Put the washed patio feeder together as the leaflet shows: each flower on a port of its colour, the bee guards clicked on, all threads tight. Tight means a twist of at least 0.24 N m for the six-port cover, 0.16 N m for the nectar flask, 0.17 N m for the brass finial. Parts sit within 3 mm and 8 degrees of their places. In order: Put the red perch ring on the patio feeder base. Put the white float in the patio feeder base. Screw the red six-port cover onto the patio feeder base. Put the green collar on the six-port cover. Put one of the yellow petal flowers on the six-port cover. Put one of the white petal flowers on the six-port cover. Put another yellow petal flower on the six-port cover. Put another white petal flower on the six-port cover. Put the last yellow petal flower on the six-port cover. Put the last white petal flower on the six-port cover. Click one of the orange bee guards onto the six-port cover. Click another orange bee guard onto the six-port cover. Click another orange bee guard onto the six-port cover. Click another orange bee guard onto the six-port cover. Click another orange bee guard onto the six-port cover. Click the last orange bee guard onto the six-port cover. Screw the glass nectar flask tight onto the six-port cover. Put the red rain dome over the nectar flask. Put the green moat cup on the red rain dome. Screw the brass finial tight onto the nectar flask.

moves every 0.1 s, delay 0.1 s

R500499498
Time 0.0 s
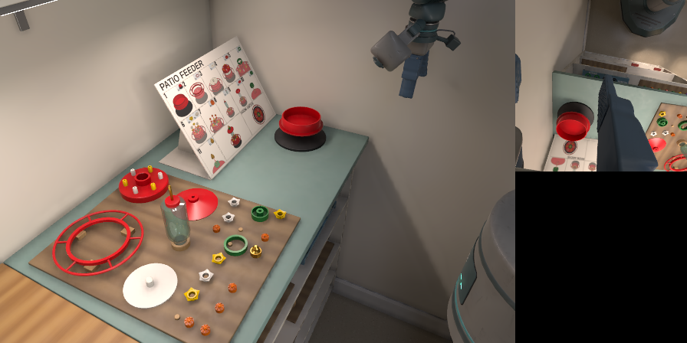C538 R593612473500600500444500417090e613486402

B504499501
B513498503
B527496506
B540494508
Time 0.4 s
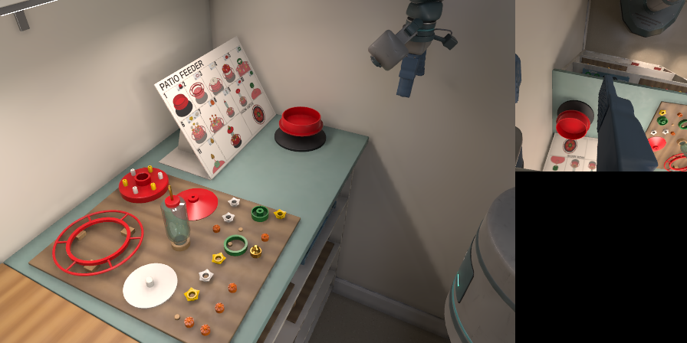C538 R590612474499600500444500417090e611487403

R498499501 B550492511
B557491512
B561491513
B561491513
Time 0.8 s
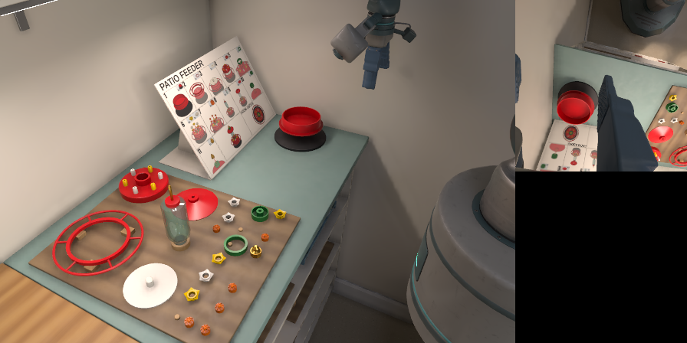C538 R569612488500600500447500415090e595487416

B559491513
B553492512
B544493510
B532495507
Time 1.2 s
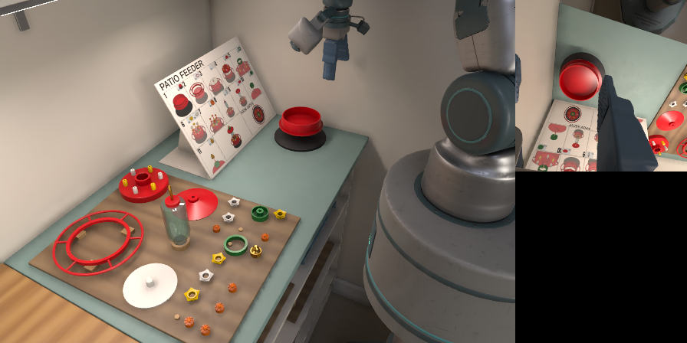C538 R546613502500600500450500414090e574486431

B519497504
hold
hold
hold
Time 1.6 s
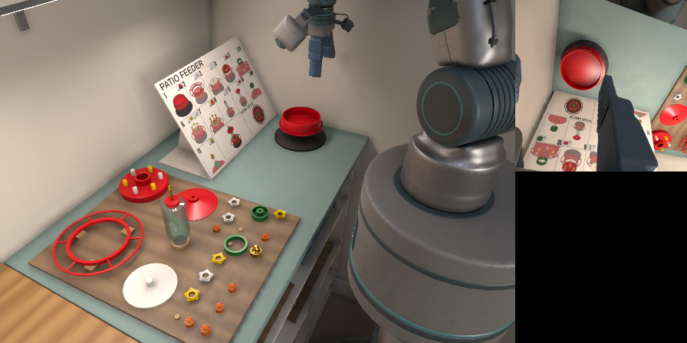C538 R540612505500600500451500413090e566486436

hold
hold
hold
hold
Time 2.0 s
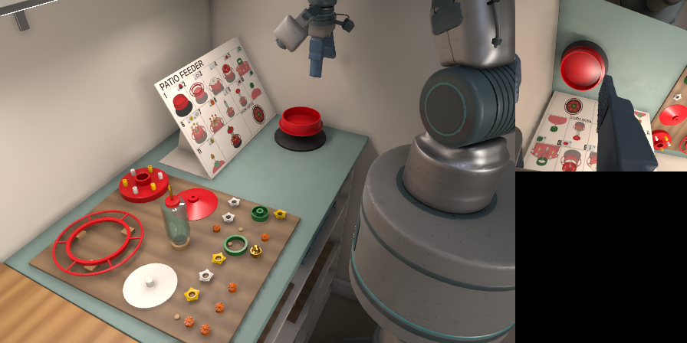C538 R540612505500600500451500413090e566486437

hold
R492499494500499500460
R482501489499499500460
R469506481499498501460
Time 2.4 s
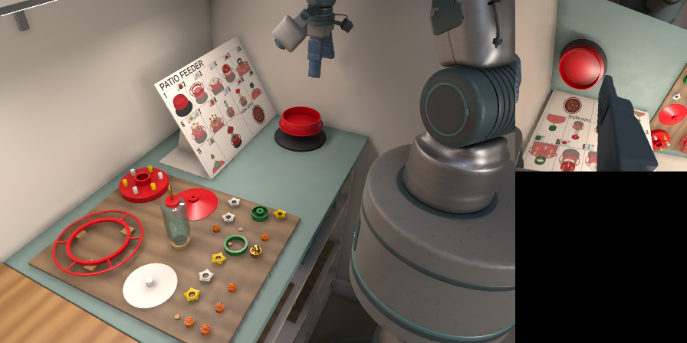C538 R538612504500600500451500413090e566486436

R459512475498497501500
R450517470498496502460
R446520469497496502466
R445520468497497502500
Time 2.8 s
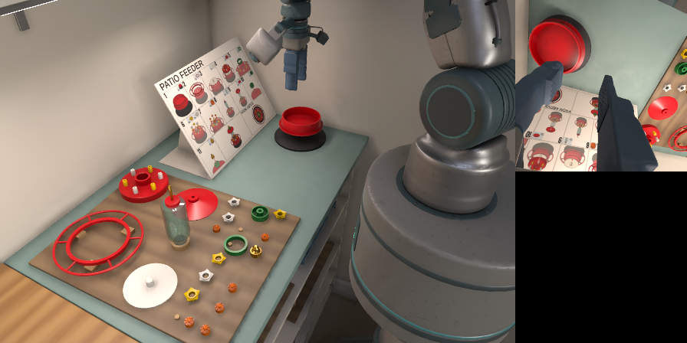C538 R519619494499600497455497411044e557488435

R445520468497497502500
R445519467497496502500
R445520467497496502500
R444520468497496502500
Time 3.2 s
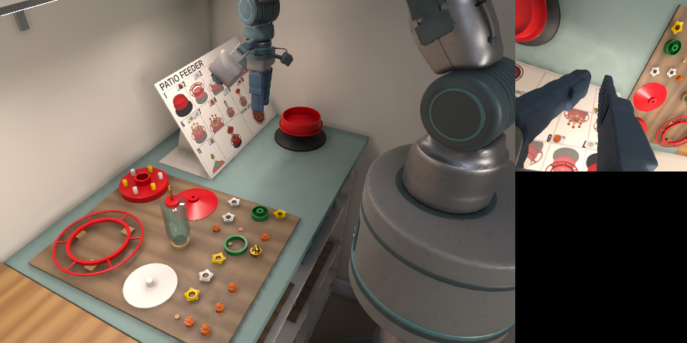C538 R496627481498600493460492409016e544494435

R444520468497496503500
R444520468497496503500
R444520468498496502500
R444520468497496502500
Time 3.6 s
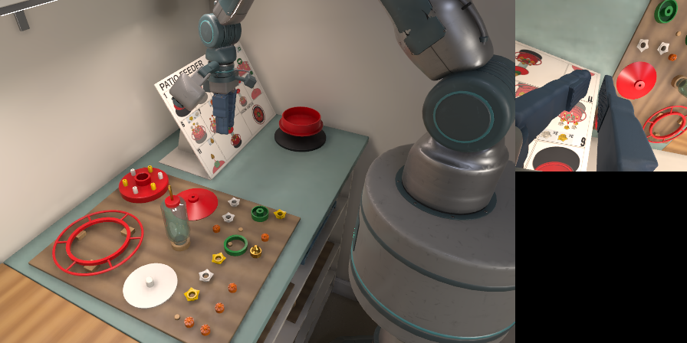C538 R473637467496599488465488407016e529502433

R444520468497497502500
R444520469497497502500
R444519469497496502500
R444520469497496503500
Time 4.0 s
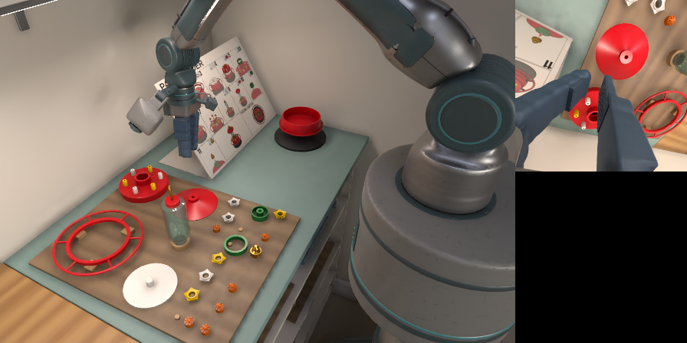C538 R449645454496599484470484406016e514515429

R444520469497496503500
R445520469497496502500
R445519469497497502500
R449518472497497502500
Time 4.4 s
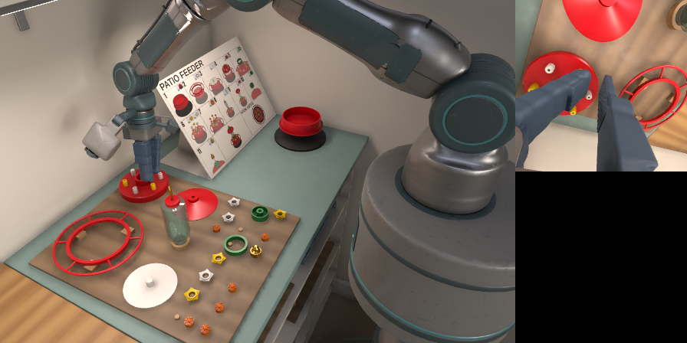C538 R426654441496598480476480405016e500531424

R456516476498497502500
R470514483498498502500
R482510489
R493505496
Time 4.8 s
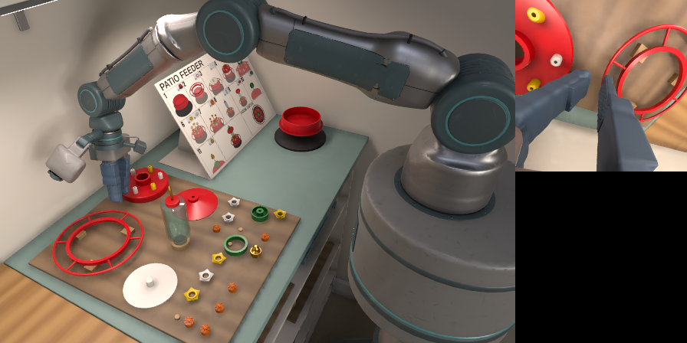C538 R409661431496597477480476405016e492550419

hold
hold
hold
hold
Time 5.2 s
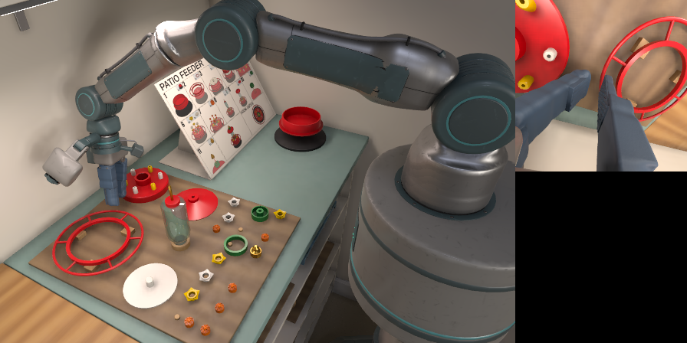C538 R408662430495597477480476405016e491553418

hold
R502497501
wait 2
R502498500
hold
R502499499
R504503496
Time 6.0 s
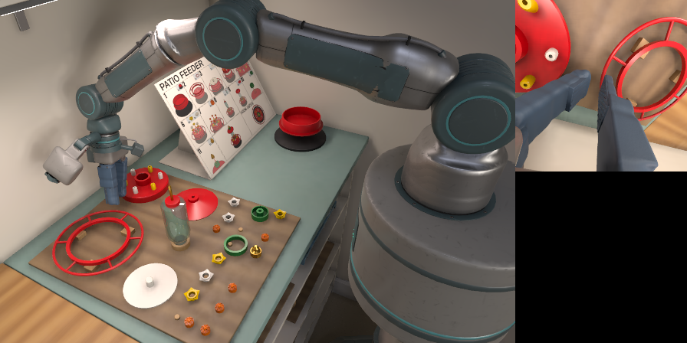C538 R408662430495597477480476405016e491553418

R506508492
R506512490500499500500
R505515491
R503515494
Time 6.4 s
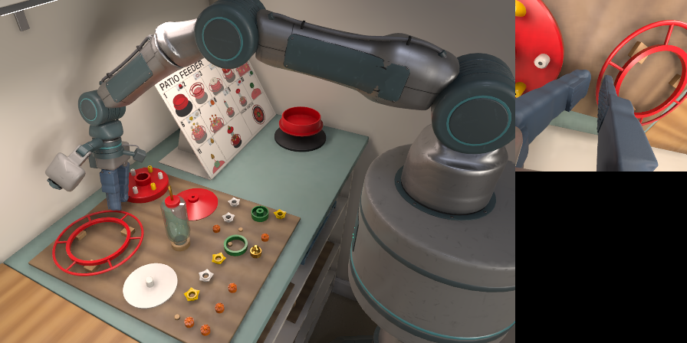C538 R409665428495597477480476405016e491553417

R502513497
R501507499
hold
hold
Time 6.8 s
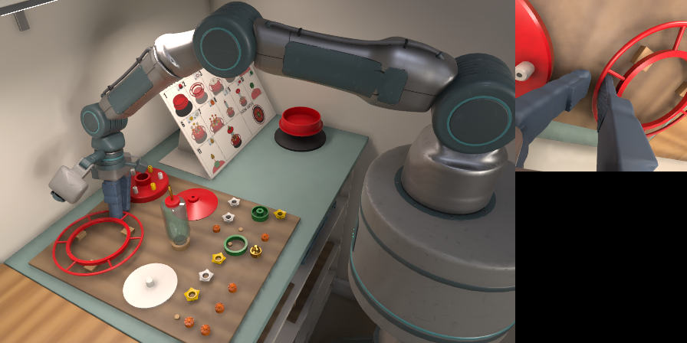C538 R410671426495597476481476405016e490556417

hold
R502498500500500500484
hold
hold
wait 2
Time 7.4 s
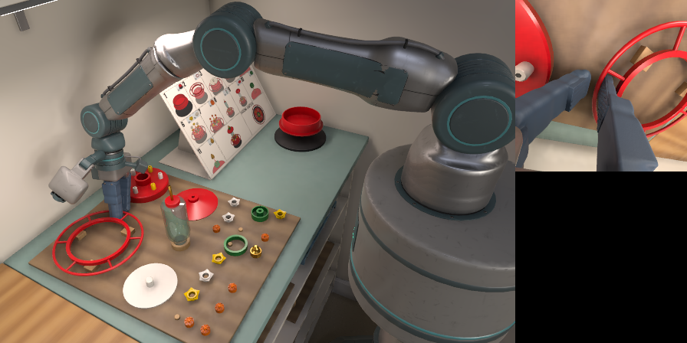C538 R410671426495597477481476405013e490556417

hold
R501497501
R501490501
R502481500
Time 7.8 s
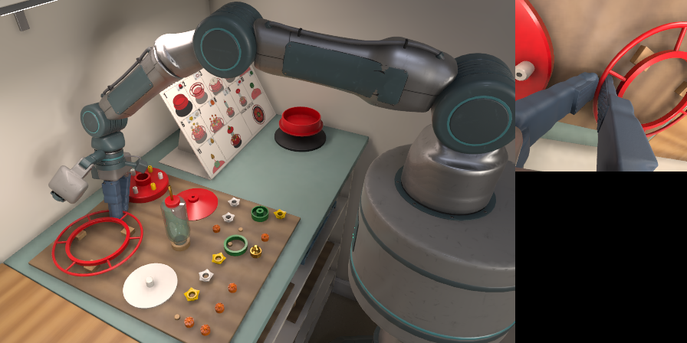C538 R410671426495597476481476405007e490556417

R502468499
R502458500
R502451501
R503449502
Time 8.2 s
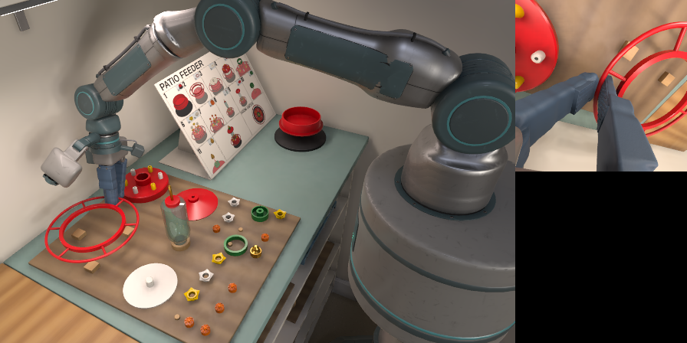C538 R410657426495597477481476405006e491547416

R508451506499499500500
R514455513499497500500
R521464522499495499500
R526472529500494499500
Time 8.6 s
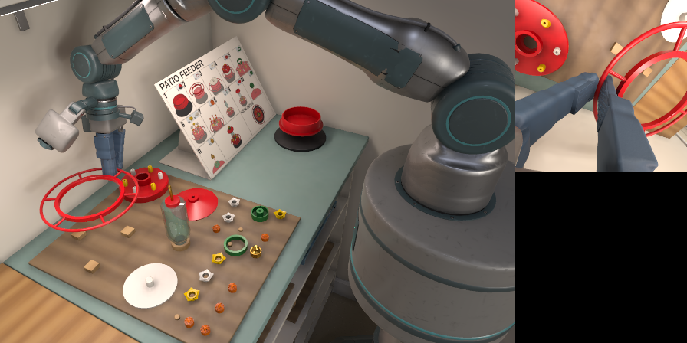C538 R413638430495597476483476404006e497533416

R530483533500493499500
R532489534500493500500
R533493534499493500500
R533494534500493500500
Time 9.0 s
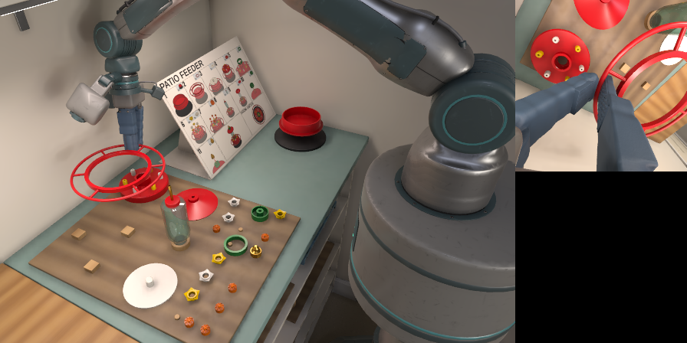C538 R425632444498597476493476403006e503525423

R532495534500493499500
R532495533500493499500
R532495533500493499500
R532495533500492500500
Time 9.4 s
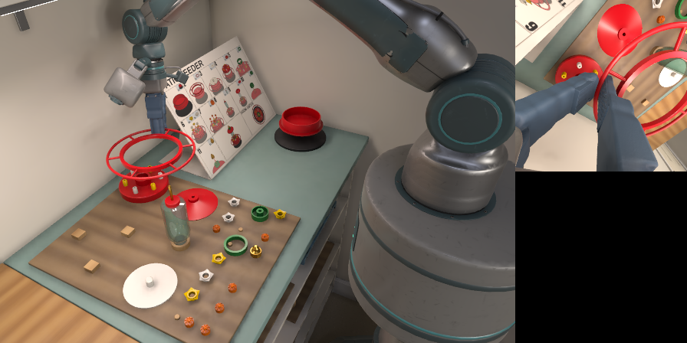C538 R438630458501597475503475403006e509522430

R532494533500492500500
R532494533500493500500
R532496532500492499500
R531497532500491499500
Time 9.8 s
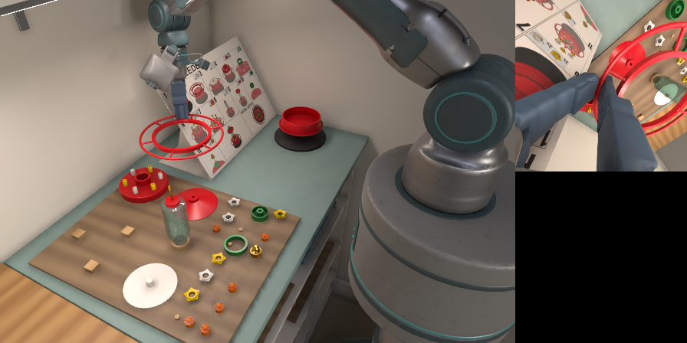C538 R451628473503597475514475404006e516519437

R529498531500489499500
R527499530500487499500
R525501528500484500500
R525502528500482500500
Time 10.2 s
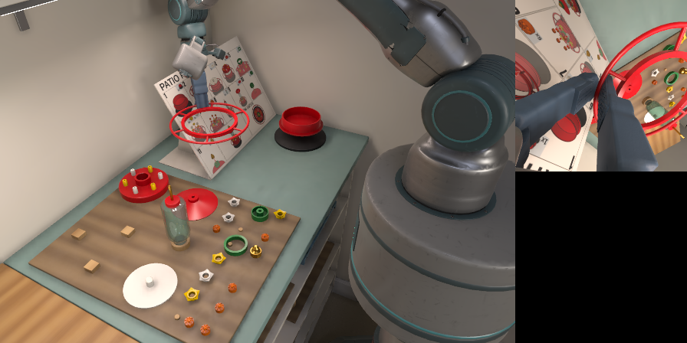C538 R463628486508597476530475408006e520520444

R524503526500480499500
R523504523500479499500
R521506520500477499500
R521507518500475499500
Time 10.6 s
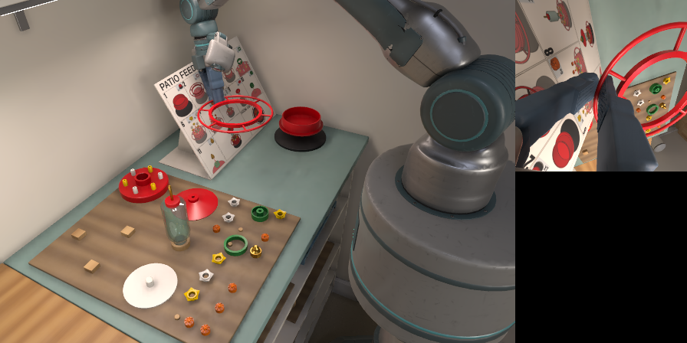C538 R473630498515597479556474421006e523524450

R520509514500474499500
R519509511500474499500
R520508509500474499500
R522508508500474499500
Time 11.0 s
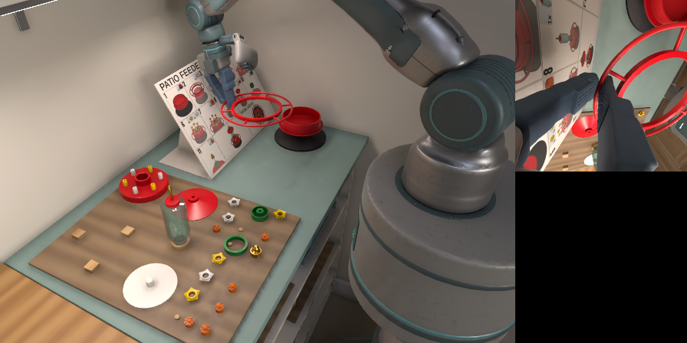C538 R481635504523596485581473448006e523526452

R524509507500474500500
R525509506500474499500
R526509505500474499500
R528508505501474499500
